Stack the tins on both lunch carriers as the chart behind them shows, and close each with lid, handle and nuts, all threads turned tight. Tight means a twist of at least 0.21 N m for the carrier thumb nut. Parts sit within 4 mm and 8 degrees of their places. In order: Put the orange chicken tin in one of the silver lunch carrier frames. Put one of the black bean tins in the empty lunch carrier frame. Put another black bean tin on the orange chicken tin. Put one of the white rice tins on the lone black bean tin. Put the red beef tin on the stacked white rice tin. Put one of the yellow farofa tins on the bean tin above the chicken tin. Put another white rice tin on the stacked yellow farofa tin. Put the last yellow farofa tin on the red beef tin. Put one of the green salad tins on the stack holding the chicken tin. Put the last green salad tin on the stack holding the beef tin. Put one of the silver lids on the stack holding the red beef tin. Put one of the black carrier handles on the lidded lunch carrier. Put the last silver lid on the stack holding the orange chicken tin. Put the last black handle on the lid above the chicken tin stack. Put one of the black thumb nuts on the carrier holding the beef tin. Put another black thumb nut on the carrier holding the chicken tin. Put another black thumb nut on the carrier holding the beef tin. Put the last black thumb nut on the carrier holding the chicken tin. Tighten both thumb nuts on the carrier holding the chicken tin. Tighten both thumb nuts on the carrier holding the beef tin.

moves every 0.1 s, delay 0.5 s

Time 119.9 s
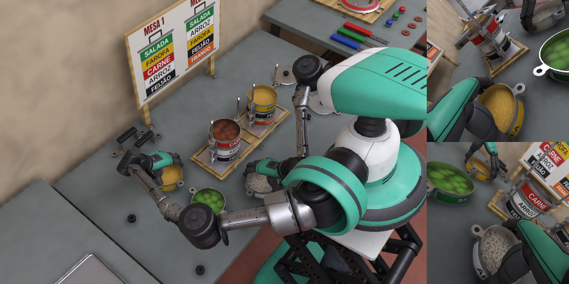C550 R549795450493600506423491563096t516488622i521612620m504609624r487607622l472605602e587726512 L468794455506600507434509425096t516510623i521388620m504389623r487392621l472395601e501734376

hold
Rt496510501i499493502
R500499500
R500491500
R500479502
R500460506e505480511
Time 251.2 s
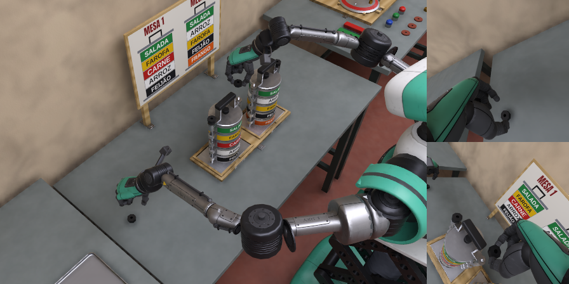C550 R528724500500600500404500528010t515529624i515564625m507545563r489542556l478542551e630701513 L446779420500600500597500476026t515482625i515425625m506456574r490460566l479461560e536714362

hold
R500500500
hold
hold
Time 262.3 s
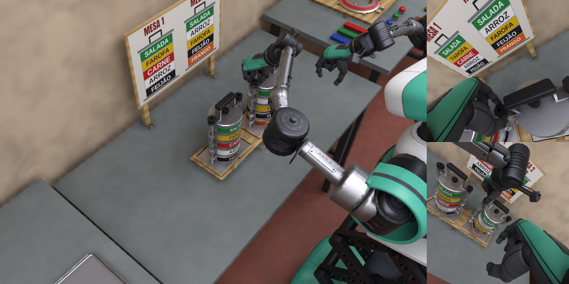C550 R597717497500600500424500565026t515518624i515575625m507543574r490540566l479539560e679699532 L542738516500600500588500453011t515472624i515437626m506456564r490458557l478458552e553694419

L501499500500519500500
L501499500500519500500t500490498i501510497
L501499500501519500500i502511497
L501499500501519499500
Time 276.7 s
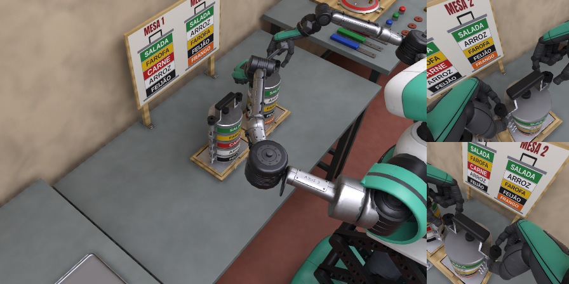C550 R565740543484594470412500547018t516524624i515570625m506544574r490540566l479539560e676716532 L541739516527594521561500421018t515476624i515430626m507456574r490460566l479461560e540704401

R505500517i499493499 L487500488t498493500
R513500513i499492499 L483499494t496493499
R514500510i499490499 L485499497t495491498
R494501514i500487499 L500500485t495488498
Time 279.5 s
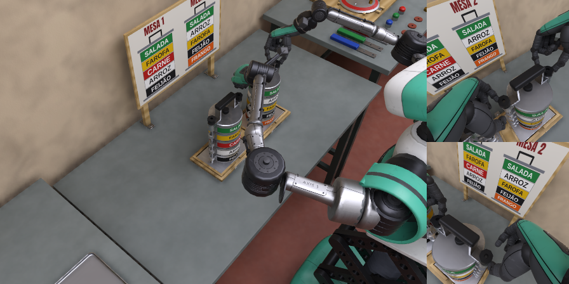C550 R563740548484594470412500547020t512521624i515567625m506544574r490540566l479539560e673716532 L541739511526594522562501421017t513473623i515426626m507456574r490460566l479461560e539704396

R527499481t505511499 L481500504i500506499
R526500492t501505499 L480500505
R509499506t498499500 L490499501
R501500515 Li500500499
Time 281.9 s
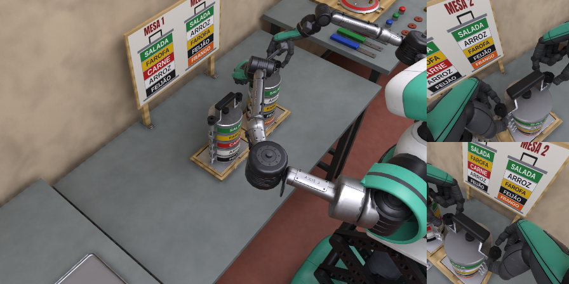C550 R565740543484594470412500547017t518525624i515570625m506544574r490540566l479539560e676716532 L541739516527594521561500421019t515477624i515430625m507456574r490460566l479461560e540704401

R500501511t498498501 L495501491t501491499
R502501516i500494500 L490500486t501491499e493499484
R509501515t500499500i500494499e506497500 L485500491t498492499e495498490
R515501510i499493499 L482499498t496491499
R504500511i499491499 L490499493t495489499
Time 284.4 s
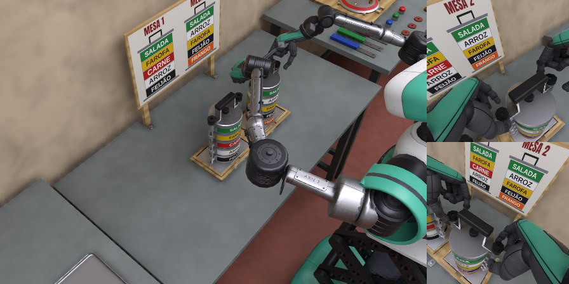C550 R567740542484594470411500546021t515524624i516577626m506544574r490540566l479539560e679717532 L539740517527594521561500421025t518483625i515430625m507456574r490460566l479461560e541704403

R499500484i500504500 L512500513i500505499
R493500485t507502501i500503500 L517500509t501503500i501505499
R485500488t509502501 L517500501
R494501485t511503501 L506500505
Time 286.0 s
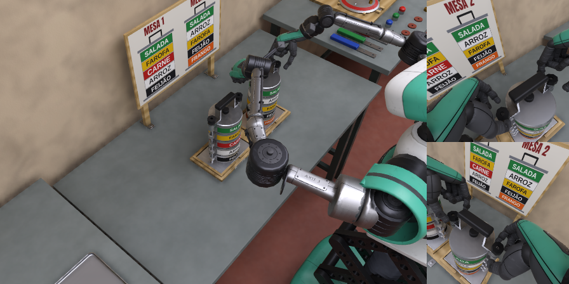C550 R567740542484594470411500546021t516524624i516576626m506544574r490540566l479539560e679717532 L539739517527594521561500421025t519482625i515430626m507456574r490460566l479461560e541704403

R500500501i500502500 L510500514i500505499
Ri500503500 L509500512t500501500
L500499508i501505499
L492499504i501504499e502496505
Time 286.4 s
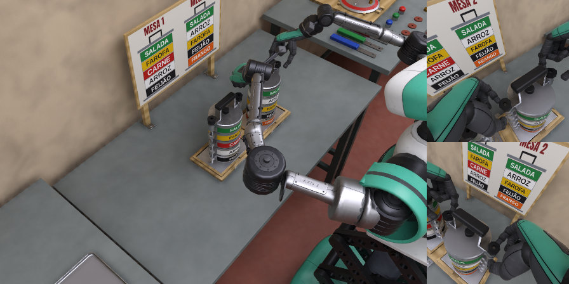C550 R566741544484594469411500546018t515523624i514570625m506544574r490540566l479539560e677717532 L540739511526594521562501421017t513474624i515428626m507456574r490460566l479461560e539704396

Re501496501 Li500501500e501497501
Li499499501
hold
Li500499500
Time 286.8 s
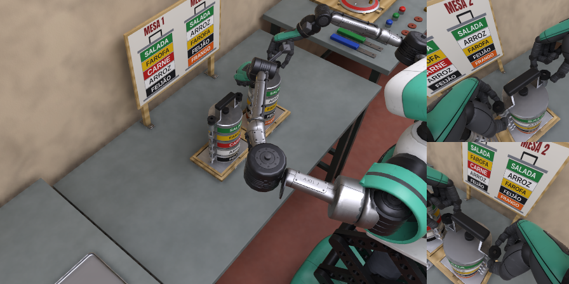C550 R565741544484594470412500547018t515524624i515569625m506544574r490540566l479539560e676717532 L543740515527594521561500421019t515476624i515428625m507456574r490460566l479461560e540704400

hold
hold
hold
R499500500500486500500 L500500499500488500500
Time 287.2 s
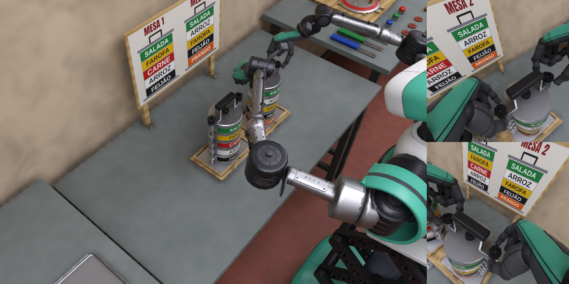C550 R565741543484594470412500547018t515524624i515570625m506544575r490540566l479539560e676716532 L541740516527594521561500421019t515477624i515430625m507456574r490460566l479461560e541704401

R498500499500471500500 L501501497500476500500
R498500500500463500500 L502501497500469500500
R498499500500465501500 L502501498500468500500
R498499500500477501500 L502500499500468500500e510488518
R499500499500490500500 L502499499500471501500
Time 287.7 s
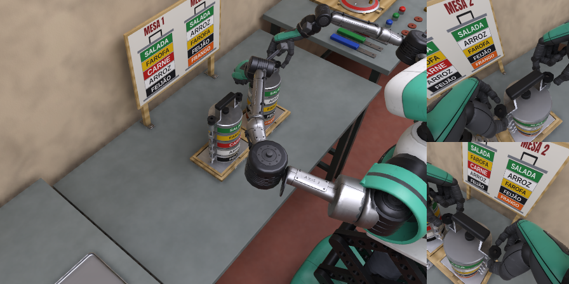C550 R565740543484594470411500546018t515524624i515570625m506544575r490540566l479539560e676716532 L541739516527594521562500422019t515477624i515430625m507456574r490460566l479461560e540704401

L502499499500481501500
hold
hold
hold
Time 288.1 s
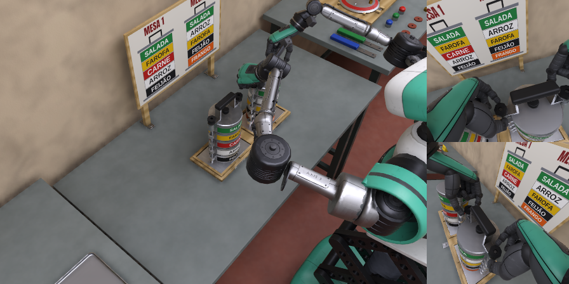C550 R565740543499594465400500501018t515524624i515570625m506544575r490540566l479539560e666717531 L541740515516594531589500454019t515477624i515429625m507456574r490460566l479461560e542700403

hold
R501499501t500505500i500496500 L500499500t500495500i500505500
L500499501499500499500
Rt500505500i500496500 Lt500495500i500505500
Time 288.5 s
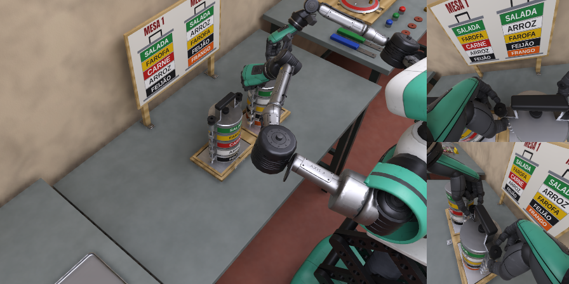C550 R565741543501594466400500497018t515524624i515570625m506544575r490540566l479539560e663717531 L542740515508594534597501475019t515477624i515429625m507456574r490460566l479461560e545698408

Rt500499500i500495500 Lt501500500i500505500
Rt500499500 Lt501501500i500505500
Rt501509498i501493498m500500499 Lt501492498i501506498
Rt502525492i503479492m500500497r500500498l500500498 Lt502475492i503520492m500500497r500500497l500500498
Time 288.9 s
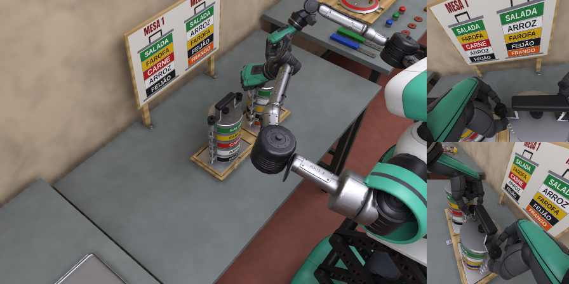C550 R565741543501594466400500497015t515526624i515568625m506544574r490540566l479539560e663717531 L541740515508594533597501474016t515475625i515432625m507456574r490460566l479461560e545698408

Rt504538483i506467483r500500497 Lt504461484i506532484
Rt505540481i508464481m500500497r500500497l501500497 Lt506458480i508536480m500500497r500500497l501500497
R500499500500501500500t505540481i508463480m500500497r500500497 L499499499500501500500m500500497r500500497
R500499500500506500500t504539481m500500497r500500497l501501498 L499499499500506500500m500500497r500500497l501499498
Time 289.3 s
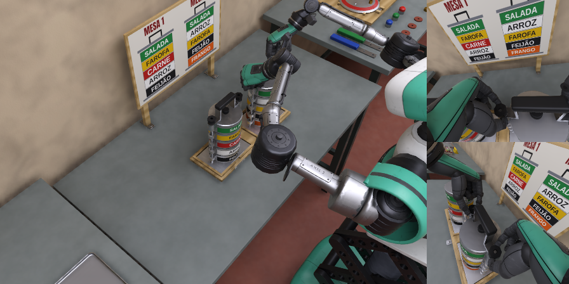C550 R565740543501594466400500497013t515526625i515565626m506544574r490540566l479539560e663717531 L541740515509594533597500474014t515475625i515436626m507456574r490460566l479461560e545698409

R501499500500512500500m500500497r500500497l500500498 L499499500500513500500m500500497r500500497l500500498
R501499499501515500500m500500497r500500497l500500498 L498499500501517500500m500500497r500500497l500500498
R501499500500516500500 L499499500501517500500
R501499500500516500500t508539481m500500497r500501497l500501498 L499499500501517500500m500500497r500499497l500499498
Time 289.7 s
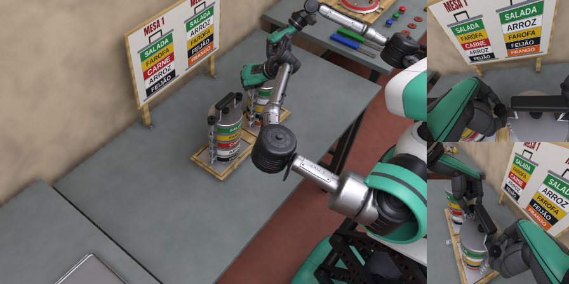C550 R565741543501594466400500497009t516529624i515563625m506544571r490540563l479540557e663717531 L542740515509594533597500474010t514471624i515438625m507456571r490460563l479461557e545698409

R501500501500516500500 L499499501500516500500e496502491
Rm500500497l500501498 L499498500500511500500t503460481m500500497l500499498
R500499501500504501500
Rt510539481m500501498r499501499l500501498 Li508537480m500499498r499499499l500499499
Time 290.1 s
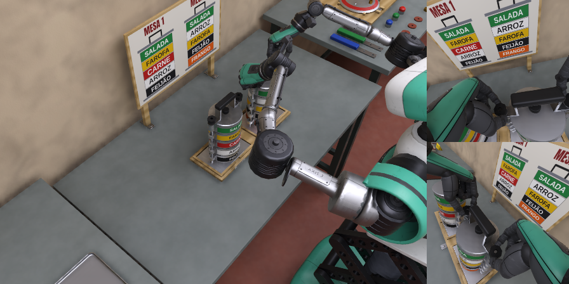C550 R565740543496594466401500513009t512530624i515563625m506544567r491540559l479540554e667717531 L541740515514594531591500458010t516471624i515437625m507456567r491460559l479460554e543699406

hold
hold
R500499500r500502499 Lr500498499l500500499
hold
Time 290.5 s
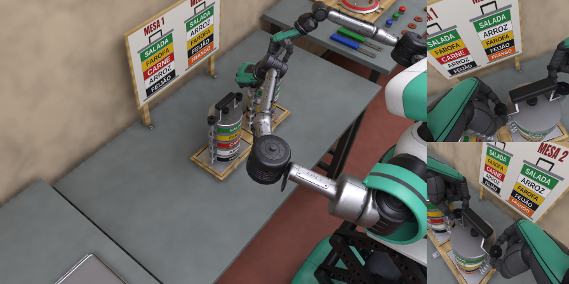C550 R565740543490594467404500529009t512530624i516563625m506544564r491541557l479541552e672717532 L541740515519594528582500442010t516471624i515437625m507456564r491459557l479459552e542700403

hold
L500498499
hold
hold
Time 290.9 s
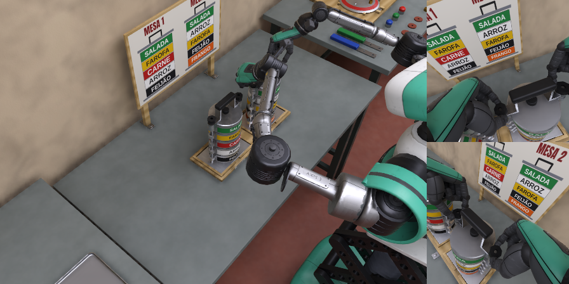C550 R565741543490594467404500530010t513530624i516563625m506545562r490542556l478542551e673717532 L541740515520594528582500442010t516471624i515437625m507455563r490458556l478458551e541700403

R500499500500507500500 L500498500500506500500
R501499500500513500500 L500498500500513500500
R501499500500517500500e512495501 L500498500500517499500
R501500500500517500500t511539481 L500498500501517499500
R501500500500517500500 L500497500501517500500
R501500500500516500500 L500497500500516500500
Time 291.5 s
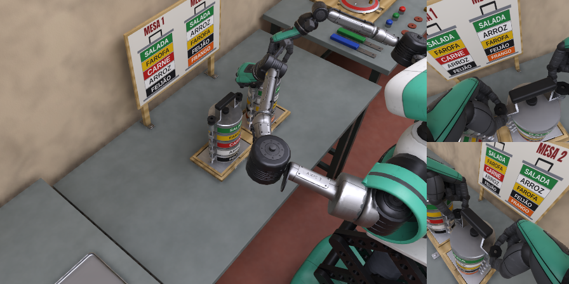C550 R565741543490594467404500529010t513530624i515563625m506545562r490543556l478542550e673717532 L541740515520594528582500442010t516471624i515437625m507455562r490457556l478458551e541700402

R501499500501513500500 L500497500500512500500
R501499500501509500500i507464481 L500497500500508500500
R501500500500507500500 L500497499500506500500
R501500500500506500500 L500497499500506499500t502460481
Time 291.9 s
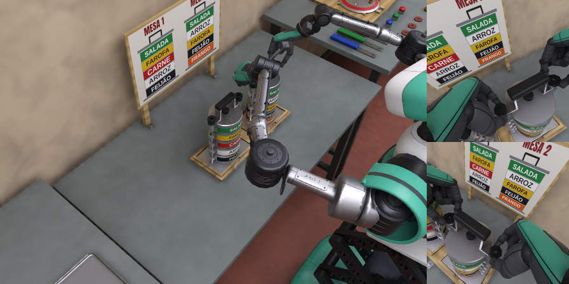C550 R565740543484594470412500547009t512530624i516563625m506545562r490543556l478542550e676716532 L541740515525594523569500427010t516471624i515437625m507455562r490457556l478458551e541703401

R501500500500506500500 L501497499500506499500
R501500500500506500500t512540480 L501497499501506500500
R501500500501506500500 L500497499500506500500
R501500500501506500500 L500497499500506500500
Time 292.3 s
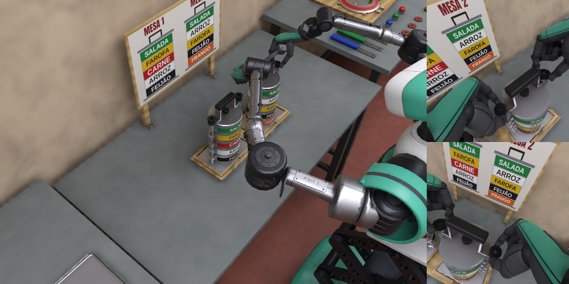C550 R565740543479594473421500562010t513530624i516563625m506545562r490543556l478542550e678715532 L541740515528594519555500417010t516471624i515437625m507455562r490457556l478458551e540705401

R501499500500506500500 L500497500500505500500
R501499500500506500500 L500497499500505500500
R500499499500506500500 L500497499500506500500
R501499499500507500500 L500497499500507500500
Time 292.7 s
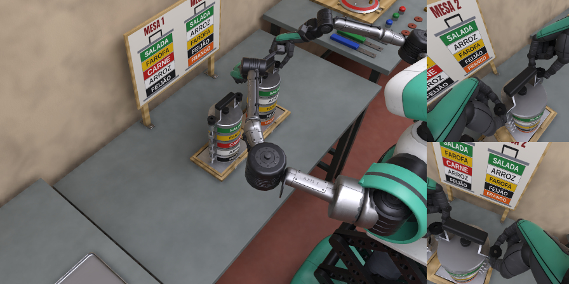C550 R565740543477594474426500567009t513530624i516563625m506545562r490543556l478542550e678715532 L541740515530594516548500413010t514471624i515437625m507455562r490457556l478458551e540706402

R501499499500510500500 L500497500500510500500e502500504
R501500499500513500500e497495500 L500497500501513500500
R501500499500512500500 L500497500501512500500
R501499499501509500500 L500497500500508500500
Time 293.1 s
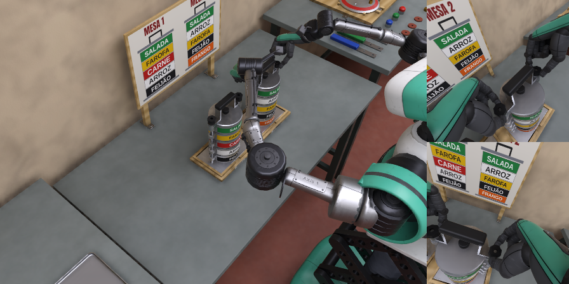C550 R565741543475594476431500573010t514530624i516563625m506545562r490543556l478542550e678715533 L541740515531594514542500409010t513470624i515437625m507455562r490457556l478458551e541707403

R501500500501507500500 L500497499500506500500
R500500500500506499500 L500497499500505500500
R500500500500506500500t513540480i507464481 L500497499500505500500
R501499500500507500500 L500497500500506500500
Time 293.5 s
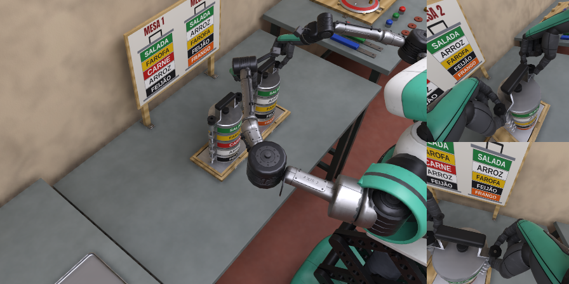C550 R565741543472594479441500581009t514530624i516563625m506545562r490543556l478542550e678715533 L541740515533594510529500404010t513470624i515437625m507455562r490457556l478458551e542708405

R501500499500510500500 L500497500500510500500
R501500499500513500500 L500497500500513500500
R501500499500512500500 L500497500500510500500
R501499500500509500500 Lt505461481i508538479
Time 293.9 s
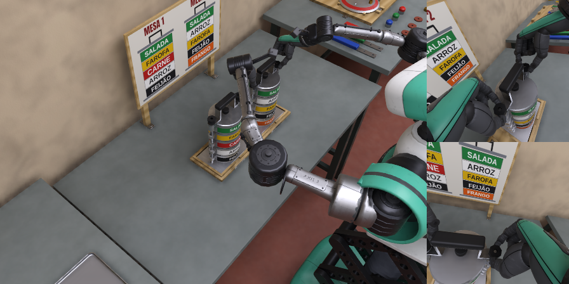C550 R565741543470594483449500586009t514530624i516563625m506545562r490543556l478542550e677714532 L541740515534594507520500402010t513470624i515436625m507455562r490457556l478458551e543709407

R500499499500507499500
R500500500500507499500
R501500500500506500500
R501500500500506500500
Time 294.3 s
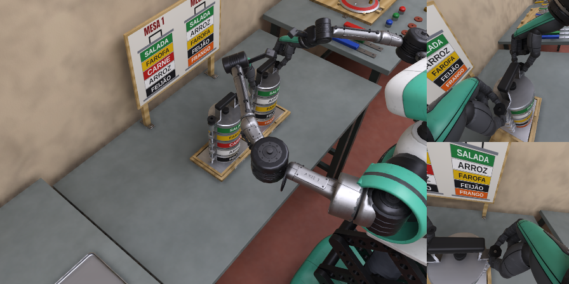C550 R565741543468594486460500592010t515530624i515563625m506545562r490543556l478542550e675714532 L541740516534594502507500400010t513470624i515437625m507455562r490457556l478458551e545710410

R501500500500506500500
R500500500500507500500
R501499500500498500500 L501499500
R501499500500496500500
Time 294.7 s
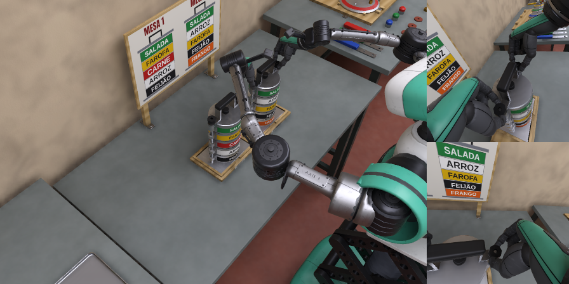C550 R565741543468594489470500595010t515529624i515563625m506545562r490543556l478542550e673713532 L541740516534594501504499400010t513470624i515437625m507455562r490457556l478458551e545710412

hold
hold
L500499499
R500499499500502500500
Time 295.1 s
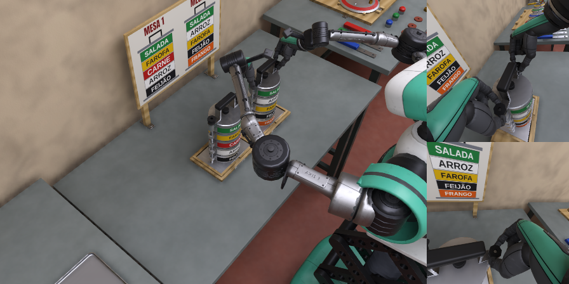C550 R565741543467594492477500597010t515529624i515563625m506545562r490543556l478542550e671714532 L541740516534594501504499400010t513470624i515437625m507455562r490457556l478458551e545710412

R500499499500505500500
R500499499500508500500 L500499499500499500500
R500499499500510500500 L501499499500494500500t506461481
R501499499500509500500 L501499499500491500500
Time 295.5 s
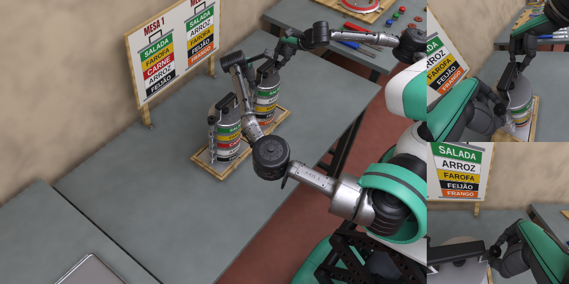C550 R565741543467594490473500596010t516529624i515563625m506545562r490543556l478542550e672714532 L541740516534594501504500400010t513470624i515437625m507455562r490457556l478458551e545710412

R500499499500507500500 L500499499500492500500
R500499500500505500500 L500499499500495500500
R501499500500504500500 L500499499500496500500
R501500500500504500500 L500499499500496500500
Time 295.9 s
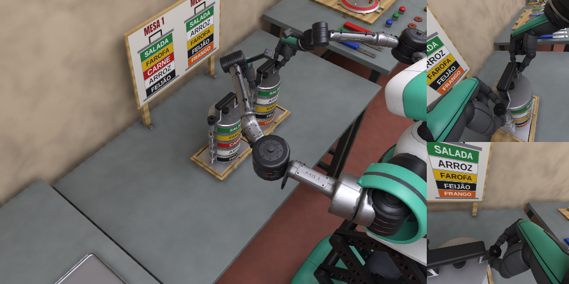C550 R565740543466594492478500597010t516529624i515563625m506545562r490543556l478542550e671714532 L541740516534594501504500400010t513470624i515437625m507455562r490457556l478458551e545710411

R501500500500504500500 L500499499500496500500t509462482
R501499500500504500500 L500499499500495500500
R500499500500504500500 L500499499500495500500
R500499500500504500500 L500499499500496500500
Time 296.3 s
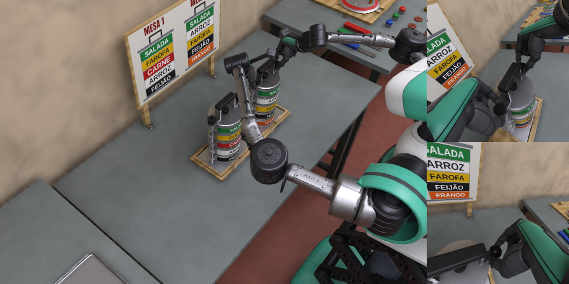C550 R565740543466594495486500599010t514530624i515563625m506545562r490543556l478542550e669714532 L541740516534594504514499401010t512470624i516437625m507455562r490457556l478458551e544710408

R500499500500504500500 L500499499500496500500
R500500500500504500500 L500499499500496500500t510462481
R501500500500504500500 L500499499500496500500
L500499499500497500500
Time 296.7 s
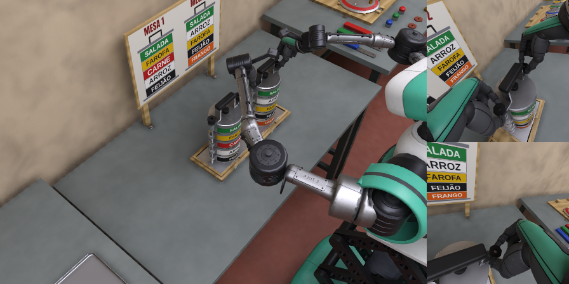C550 R565740543465594496490500600010t514530624i515563625m506545562r490543556l478542550e668714532 L541740515534594506520499402010t511470624i516436625m507455562r490457556l478458551e543710407

hold
R500499500500502499500
Ri507465482 L501499500500499500500
hold
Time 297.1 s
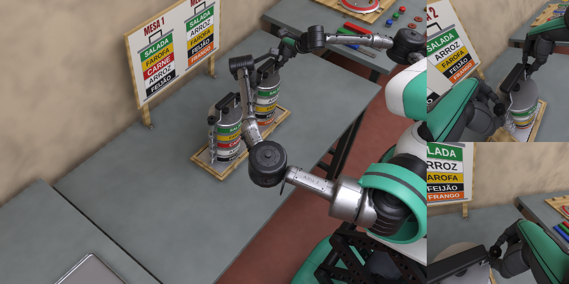C550 R565740543465594498494500600010t514529624i515563625m506545562r490543556l478542550e667714531 L541740515534594508526499403010t512470624i516436625m507455562r490457556l478458551e542709406

hold
Rt511535484i505469485 Lt508467486i506533484
Rt505516496i502486496 Lt503485496i502515495
Rt499500500i499500500 Lt500501500i500499500
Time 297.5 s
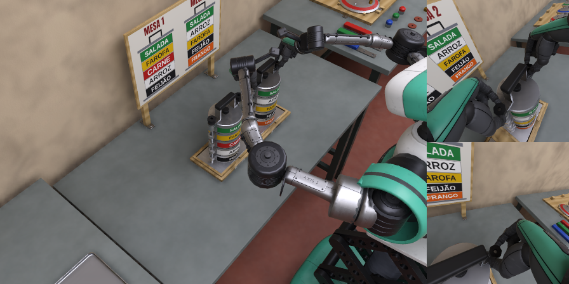C550 R565740543466594498496500600010t515529624i515563625m506545562r490543556l478542550e666714531 L541740515533594509528499404010t513470624i516436625m507455562r490457556l478458551e542709405

Rt500499500i499501500
Rt501499500i500502500 Lt500501500i500499500
Rt501499500i500502500 Lt500501500i500499500
Rt501496500i500504500m500500501 Lt501504500i501496500m500500501
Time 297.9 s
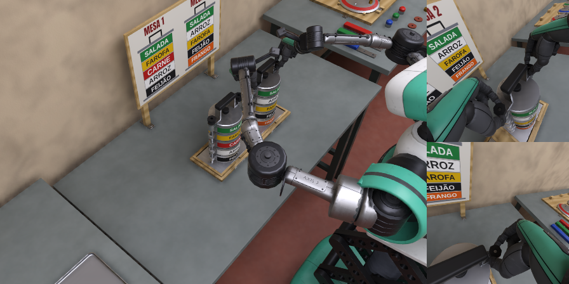C550 R565740543466594499497500600010t515529624i516563625m506545562r490543556l478542550e666714531 L541740515533594509529499404010t513470624i516436625m507455562r490457556l478458551e542709405

Rt501494500i499506500m500499505r500499502l500499501 Lt502507500i500493500m500501505r500501502l500501501
Ri499503500m500499506r500498506l501498505 Lt502505500i500496500m499501506r500502506l501502505
Rt500498500m500500506r500498504l500498504 Lt501502500i499499500m499500506r500502504l500501504
Rt500501500m500500506r500499506l501499506 Lt501500500m500500506r500502506l501501506
Ri500501500m500500502r500499505 Lt501499500m500500502r500501505
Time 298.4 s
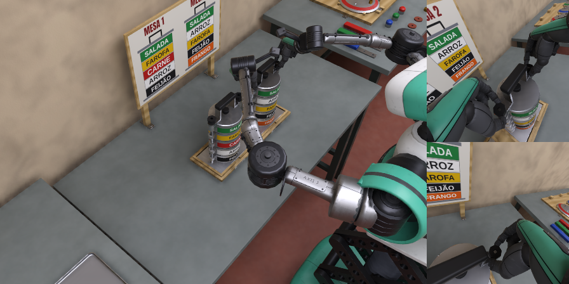C550 R565740543466594499498500600014t514526624i516566625m506545562r490543556l478542550e666713531 L541740515533594509529499404014t512473624i515433626m507455562r490457556l478458551e542709405

R501500499500499500500m500500502r500499505l501500504 L500499499500499500500m500500502l501501504
R500500500500489500500m500500502r500500502l500500502 L500499498500488501500m500500502r500500502l500500502
R500500501500475500500m500499503r500500501e522499503 L500499498500475501500r500500501
R500499502500465500500i500499500m500500502 L502499497500466501500r500500501
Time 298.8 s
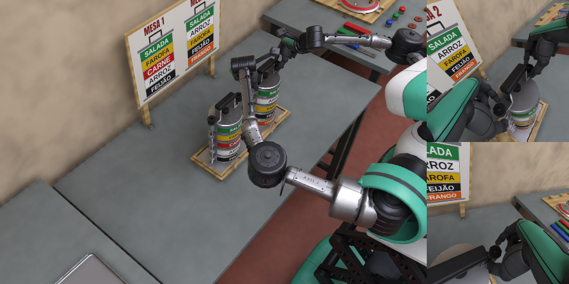C550 R565740543466594499498500600021t515521624i515571625m506544568r490541560l478540554e666713531 L541740515533594509529499404022t514478624i515428626m506456569r490459560l478460554e542709405

R501498502500461501500 L502498498501464500500m500501501
R500499503500459501500 L502499499501474500500e501485500
R499499503500459501500 L500500500500487500500
R497498503500460501500
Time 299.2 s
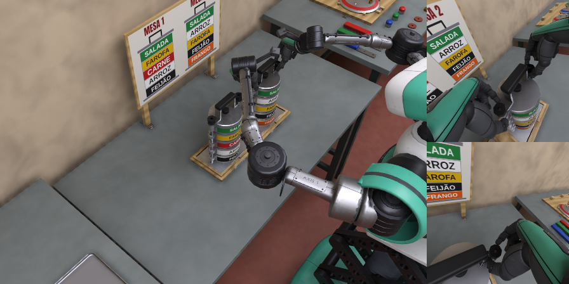C550 R565741543466594497493500600021t515522624i515572625m506544572r490540566l479539559e667714531 L541740515533594511534499406021t515478624i515428626m506456572r490460565l479461559e541708404

R497498502500462501500
R498499500500474501500
R500499500500488501500
hold
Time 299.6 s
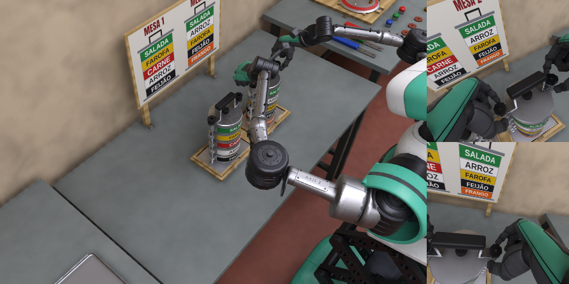C550 R565741543472594481445501583020t515522624i515571626m506544574r490540566l479539559e677714532 L541739515524594525571501429020t515478624i515428626m507457574r490460566l479461560e541702401

hold
hold
hold
hold
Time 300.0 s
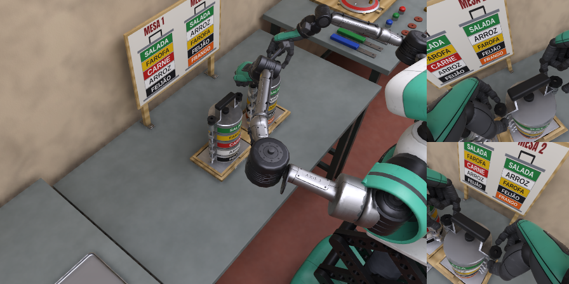C550 R565740543484594470412500548020t515522624i515571626m506544574r490540566l479539559e676716532 L541740515523594525573500431020t515478624i515428626m507457574r490460566l479461560e541701401

L500500500
L501501500
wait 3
Rt500505500i500495500 L499499500500490500500t500497500i500505500
L499499500500481500500t500496500i500506500
